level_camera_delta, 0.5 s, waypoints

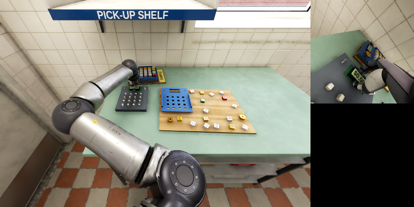R -122 431 568, 0 100 0, 0 0 100, 22, tips 13 22 104, 20 56 105, 6 56 105, -8 34 50. Base. Head -67 45. Camera 464, 0 70 71, 100 0 0

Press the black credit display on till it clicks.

R500497500500500500505t500497500i500503500m500503500r500500499 B500500500
